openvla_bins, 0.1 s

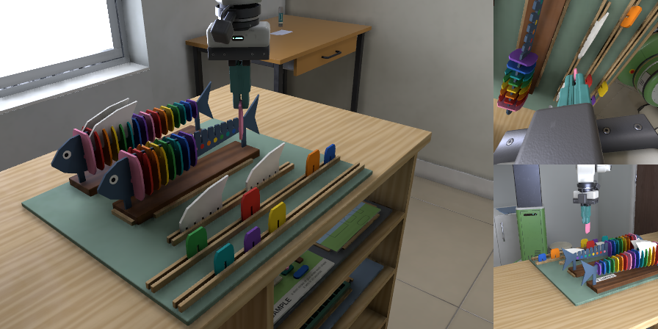R -9 -109 774, 3 88 48, 100 1 -7, 3. Camera 1259, -2 -88 -48

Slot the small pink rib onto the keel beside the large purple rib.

120 126 132 127 115 121 0
